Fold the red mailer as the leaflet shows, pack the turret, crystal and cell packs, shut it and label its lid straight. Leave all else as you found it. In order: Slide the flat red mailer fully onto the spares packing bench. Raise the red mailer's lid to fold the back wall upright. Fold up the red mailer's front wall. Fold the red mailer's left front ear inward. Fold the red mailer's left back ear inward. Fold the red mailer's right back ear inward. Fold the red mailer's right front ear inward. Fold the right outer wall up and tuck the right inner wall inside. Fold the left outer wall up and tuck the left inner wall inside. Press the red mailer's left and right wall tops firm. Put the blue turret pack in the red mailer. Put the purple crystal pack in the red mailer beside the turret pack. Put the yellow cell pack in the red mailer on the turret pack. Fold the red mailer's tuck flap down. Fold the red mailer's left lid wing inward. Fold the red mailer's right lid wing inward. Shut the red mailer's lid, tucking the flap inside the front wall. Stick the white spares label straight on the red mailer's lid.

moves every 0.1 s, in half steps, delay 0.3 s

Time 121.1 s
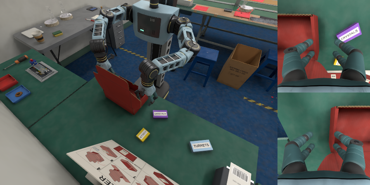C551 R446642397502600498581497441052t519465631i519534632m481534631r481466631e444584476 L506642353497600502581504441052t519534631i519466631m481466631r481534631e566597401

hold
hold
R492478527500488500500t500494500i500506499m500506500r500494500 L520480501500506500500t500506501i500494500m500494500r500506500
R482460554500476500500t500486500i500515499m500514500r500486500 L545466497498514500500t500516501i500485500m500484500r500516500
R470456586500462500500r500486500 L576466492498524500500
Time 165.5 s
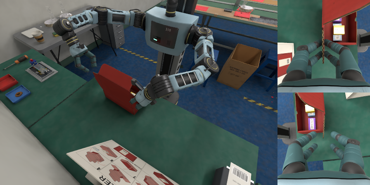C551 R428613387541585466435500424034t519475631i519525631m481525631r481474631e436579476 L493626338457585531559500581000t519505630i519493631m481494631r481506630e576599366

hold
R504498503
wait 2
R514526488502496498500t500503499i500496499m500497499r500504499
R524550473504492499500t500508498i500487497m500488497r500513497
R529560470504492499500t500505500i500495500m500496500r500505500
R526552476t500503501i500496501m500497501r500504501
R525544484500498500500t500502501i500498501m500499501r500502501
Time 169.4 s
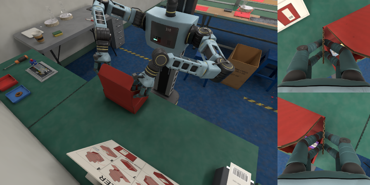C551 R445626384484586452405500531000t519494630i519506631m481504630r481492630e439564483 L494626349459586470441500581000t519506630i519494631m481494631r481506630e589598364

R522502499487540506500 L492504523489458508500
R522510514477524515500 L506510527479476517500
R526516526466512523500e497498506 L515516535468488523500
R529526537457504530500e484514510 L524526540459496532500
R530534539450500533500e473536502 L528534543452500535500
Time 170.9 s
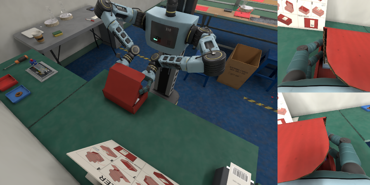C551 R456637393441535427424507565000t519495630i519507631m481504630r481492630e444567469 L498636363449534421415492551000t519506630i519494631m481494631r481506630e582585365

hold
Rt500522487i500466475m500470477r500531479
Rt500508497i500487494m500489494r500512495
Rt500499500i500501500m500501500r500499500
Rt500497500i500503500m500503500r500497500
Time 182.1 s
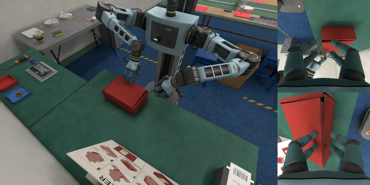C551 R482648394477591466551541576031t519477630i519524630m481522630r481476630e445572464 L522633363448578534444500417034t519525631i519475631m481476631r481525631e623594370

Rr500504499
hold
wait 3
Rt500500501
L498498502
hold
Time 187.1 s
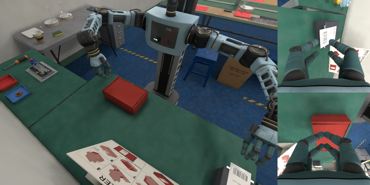C551 R448627385524595482556502583000t519495630i519507631m481507630r481494630e437580472 L608636276457567439461426445025t519520631i519479631m481479631r481520631e643596386

Rm500497499 L483552479486496510500m500501500r500499500
L482534475t500497499i500505498m500507498r500494498
L480518473t500501500i500499500m500501500r500499500
L478508470t500497499i500506498m500506498r500494498
L478502472498500500500t500501501i500499501m500498501r500502501
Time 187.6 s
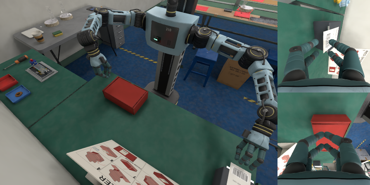C551 R448627385524595482556502583000t519495630i519508630m481507631r481494630e437580472 L604646273454558433468419452024t519520631i519480630m481481631r481519631e642598384

L483500481t500500501
L491498491
Lm500498500
Lt500495500i500504500m500505500r500496500
hold
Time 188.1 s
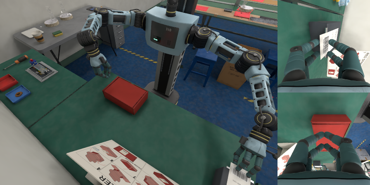C551 R448627385524595482556502583000t519495630i519508630m481507631r481494630e437580472 L601648267454557432468418452023t519520631i519481631m481481631r481519631e636600379

Lt500495500i500504500r500495500
Lt500495500i500504500m500505500r500495500
Lt500495500i500504500m500505500r500496500
Lt500495500i500504500m500505500r500495500
Lt500495500i500504500m500505500r500495500
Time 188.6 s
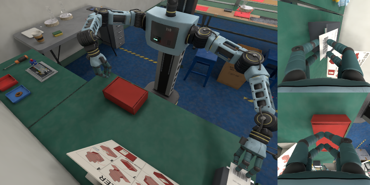C551 R448627385524595482556502583000t519495630i519508630m481507631r481494630e437580472 L601648267454557432468418452013t519514631i519485631m481487631r481514631e636600379

Lt500495500i500504500m500505500r500495500
Lt500495500i500504500m500505500r500495500
Lt500499500i500504501r500501500
Li500502500m500502499r500501499
Lt500494497i500505497m500507496r500493497
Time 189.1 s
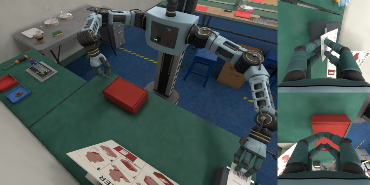C551 R448627385524595482556502583000t519495630i519508630m481507631r481494630e437580472 L601648267454557432468418452001t519507632i519490631m481492632r481509631e636600379

Lt500490495i500510494m500512494r500486494
Lt500487494i500514493m500516492r500482492
L499496504m500516492
L498486502r500485493
Ri500497499 L496470499m500516492r500486493
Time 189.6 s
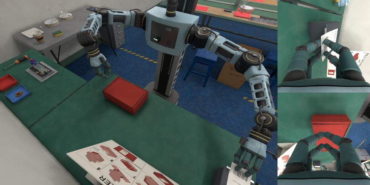C551 R448627385524595482556502583000t519495630i519508630m481507631r481494630e437580472 L601647267454557432468418453000t519506631i519493630m481493631r481506630e636600379

L495452495
L493436493
L495422495
L494414499
L490412513
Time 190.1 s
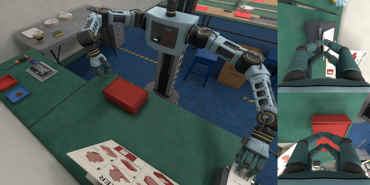C551 R448627385524595482556502583000t519495630i519508630m481507631r481494630e437580472 L600642266454557432468418452000t519505631i519493630m481495631r481506630e636599379

L480416527
L456436552
L430462570
L412484585
L401494592
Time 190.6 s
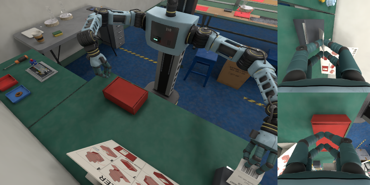C551 R448627385524595482556502583000t519495630i519508630m481507631r481494630e437580472 L597626269454557432468418452000t519505631i519493630m481495631r481506630e639596381

L396500595
L394502597500502502500
L394502597
L394502597
L394502597
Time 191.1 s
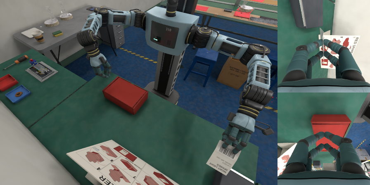C551 R448627385524595482556502583000t519495630i519508630m481507631r481494630e437580472 L578624286455557431468418452000t519505631i519493630m481495631r481506630e645595388

L394504595
L394502595
L396502595500502502500
L396502595
Re500504498 L396502595e458500457
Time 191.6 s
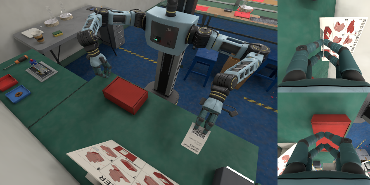C551 R448627385524595482556502583000t519495630i519508630m481507631r481494630e437580472 L557625305454557432468418453000t519505631i519493630m481495631r481506630e645595387

L396500595
L396500593498502500500
L396500593
Ri500496499 L398502594
L398500596e400500440
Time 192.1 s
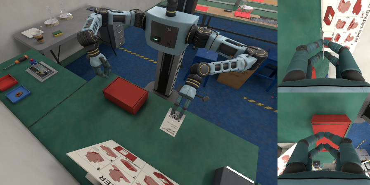C551 R448627385524595482556502583000t519495630i519508630m481507631r481494630e437580472 L536625324453556432469417453000t519505631i519493630m481495631r481506630e636595379

L398502596e389498444
L396500595500500502500t500490495i500513493m500514493r500485493e378496449
L396502595e371498456
L396502595
L398502594
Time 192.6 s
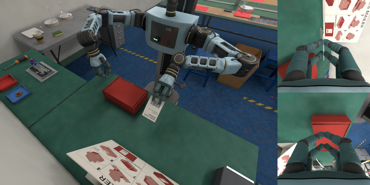C551 R448627385524595482556502583000t519495630i519508631m481507631r481494630e437581472 L513626345453556431469417454000t519505631i519493630m481495631r481506631e616596368

L398502594500502500500
L398500594
L398500596e356498516
L398502596498502502500
Re501504496 L398502596e364486540
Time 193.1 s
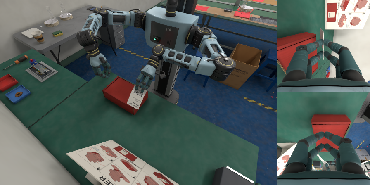C551 R447627385524595482556502583000t519495630i519508631m481507631r481494630e437581472 L494626361453556432468417454000t519505631i519493630m481495631r481506631e587596364

R502498502 L405502591e375480547
L433500567e415478537
Re503496496 L464500539
hold
Ri500497498
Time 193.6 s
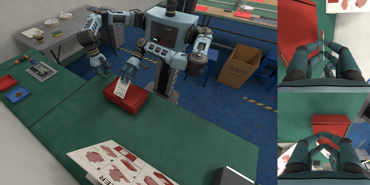C551 R447627386524595482556502583000t519495630i519508631m481507631r481494630e437581472 L474627380453555431469416455000t519505631i519493630m481495631r481506631e561594371

hold
hold
Ri500497499
L504498501
L504498499
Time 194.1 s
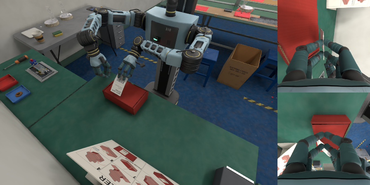C551 R447627386524595482556502583000t519495630i519508630m481507631r481494630e437580472 L472627381452555431469416455000t519505631i519493630m481495631r481506631e559592372

hold
L504498499
hold
hold
hold
L504516503r500484492e498498502
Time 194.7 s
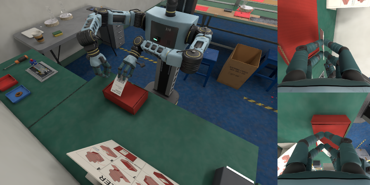C551 R447627386524595482556502583000t519495630i519508630m481507631r481494630e437580472 L473627381452555431469416455000t519505631i519493630m481495631r481506631e559592372

R506500499 L505532505500498500500e495494503
R525512482506500511500 L509544509
R546524463513500522500 L510546514
R563532445520502529500 L514546516
R570538440519502533500 L516544517e491506505
R568542442517502531500 L514540516e491498505
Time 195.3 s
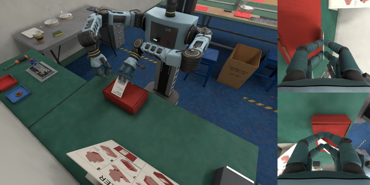C551 R450629383520597484556502583000t519495630i519508630m481507631r481494630e439580468 L473633382453555431469416455000t519505631i519493630m481495631r481506631e558592373

R562546451514500528500i500496499 L512536516e493494503
R550552463509500520500 L510532514e493500503
R537556473 L508528511
R525554482 L505518507
R516548488500500502500 L503512505
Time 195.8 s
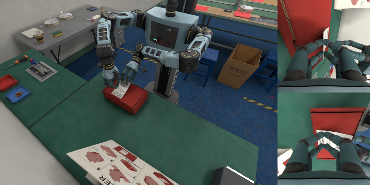C551 R462638372501600497556502583000t519495630i519508631m481508631r481494630e454580451 L476641385453555431469416455000t519505631i519493630m481495631r481506631e557593374

R511540496
R504532499 L502500502t500493497i500509496m500511495r500488494
Lt500498499i500503499m500504499r500496498
R502520500t500508497i500490495m500489495r500511495 Lt500501500i500499500m500499500r500501500
Rt500519489i500474483m500473483r500527482 Lt500503500i500497500m500497500r500503500
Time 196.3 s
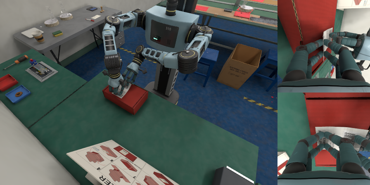C551 R465646370498600497556503583000t519494630i519507630m481507630r481494630e457583447 L476644386453555431469416455000t519505631i519493630m481494631r481506631e556594374

Rt500528481i500462468m500462468r500539467 Lt500505500i500495500m500495500r500505500
Rt500528480i500461467m500461467r500539466 Lt500509500i500491500m500491499r500508500
Lt500507500i500493501m500491499r500506500
Li500497501m500493499r500504500
Rt500528481i500461468m500461468r500539467 Lt500501500m500495499
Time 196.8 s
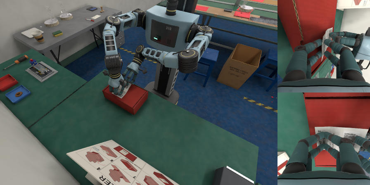C551 R465647370498600497556503583000t519497629i519506629m481506629r481496629e457584447 L476644386453555431469416455007t519511631i519488630m481489632r481511631e556594374

hold
Lm500498499
Lm500499500
hold
L503498505m500500501
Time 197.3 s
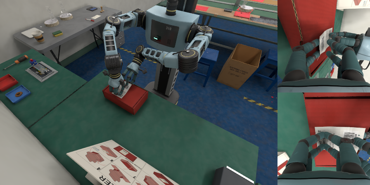C551 R465647370498600497556503583000t519497629i519506629m481506629r481497629e457584447 L476644386453555431469416455014t519515631i519485631m481483630r481515631e556594374

L505498507
L505498509m500501500e500492500
L506498511e498484502
L508498513m500501499e495478503
L508498513m500501500e495478503
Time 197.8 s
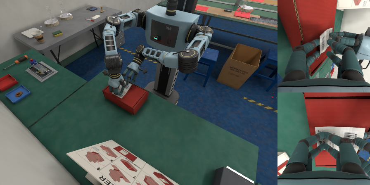C551 R465647370498600497556503583000t519497629i519506629m481506629r481497629e457584447 L477644386453555431469416455014t519515631i519485631m481483631r481515631e556594374

L512498516m500501500e495484503
L517498523e495488503
L523498532e488482510
L528500543e484472514
L534502552e474460524
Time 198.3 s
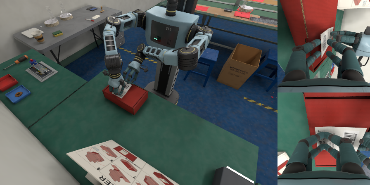C551 R465647370498600497556503583000t519497629i519506629m481506629r481497629e457584447 L479643390453555431469416455014t519515631i519485631m481484631r481515631e555590375

L538506556e469452532
L530506541e476462527
L517504523
hold
hold
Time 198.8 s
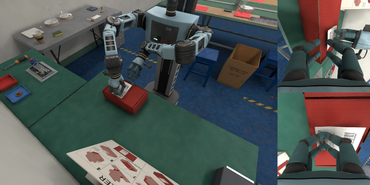C551 R465647370498600497556503583000t519497629i519506629m481506629r481497629e457585447 L486644400452554431469416455014t519515631i519485631m481485631r481515631e550583379

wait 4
L498502498
hold
hold
hold
L502526500498500502500t500495500i500505500m500504500r500495500
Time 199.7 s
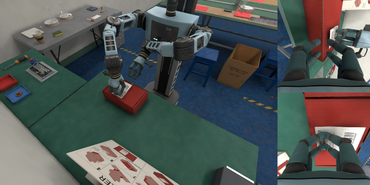C551 R465647370498600497556503583000t519497629i519506629m481506629r481497629e457585447 L486644401453555431469416455014t519515631i519485631m481485631r481515631e550582380

L503552505495500505500e475516518
L504566503493500505500t500495500i500505500m500504500e465512529
L500564498493500505500t500495500i500505500m500504500r500495500e467512527
L495550491t500495500i500505500m500504500r500495500
R502516502 L490540484498500502500t500495500i500505500m500504500r500495500
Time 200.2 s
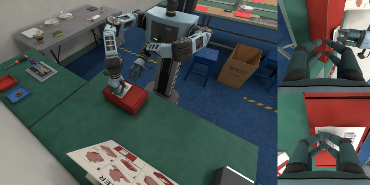C551 R465647370498600497556503583000t519497629i519506629m481506629r481497629e457585447 L486650401452552430471415457005t519510631i519489631m481488631r481511631e547584383

R510514514 L487532480i500504500m500504500r500496500
R520512529 L487528478m500504500
R531512547 L490520484t500497499i500505498m500503499r500497499
R539512559r500539466 Lt500495498i500507497m500505498r500494498
R542512565 Lt500495498
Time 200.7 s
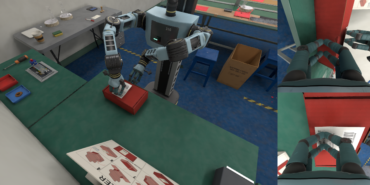C551 R466647371498600497556504583000t519497629i519506629m481505629r481496629e456584448 L484659398451550428472413459000t519506632i519493632m481492631r481506631e544587385

R542512565 Lt500492496i500513494m500510495r500489495
R542512565i500461467 Lt500488494i500518491m500516492r500484491
R541508563504500499500 L502498500i500518490r500484491
R531490547 L509496509
R520468529 L515492521
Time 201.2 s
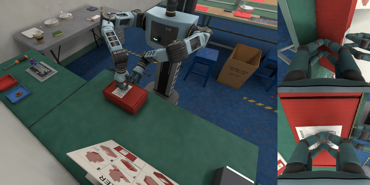C551 R473647382498600496556505583000t519497629i519506629m481505629r481496630e449580455 L484660397451550429472413459000t519505631i519494632m481493631r481504631e544587385

R510444514m500461467 L520488529
R505436507 L521488532
R504450503 L517490523
hold
Lt500491496i500514493m500512494r500488494
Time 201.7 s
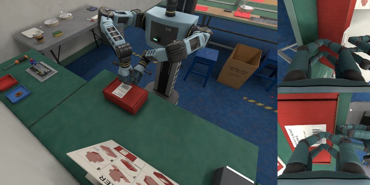C551 R477641388498600497556503583000t519497629i519506630m481505630r481496630e447576459 L486658401451550429472413459000t519505631i519494631m481493631r481504631e543587385

Lt500497498i500505497m500503498r500497498
Rt499523485i500466474m500467474r500533473
Rt500517490i500473483m500474483r500526482 L502500502t500498498i500505497r500497498
R502500502t500511494i500482489m500483489r500518489 Lt500498499
Rt500504497i500491495m500492495r500508495 Li500505498
Rt500499500i500499499m500500499r500500499 L504500503
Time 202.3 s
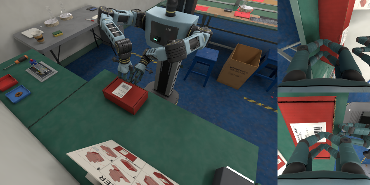C551 R477637388499600498556503583000t519496630i519507630m481506630r481496630e448575459 L487658402451550429472413459000t519506631i519493631m481492630r481505631e543587386

R502500500i500499499
Ri500499499
Lm500503499
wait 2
R488490526495500503500t500498500i500500499m500501500r500499500e486484524 L523476493511500494500t500501499i500501498m500500499r500500499
R474480551491500507500t500489501i500510501m500510501r500489501 L543452486523500485500t500513501i500489501m500489501r500512501
R465470569487500508500t500478502i500520502m500520502r500478502 L560434481532500479500t500526501i500475501m500477501r500526501
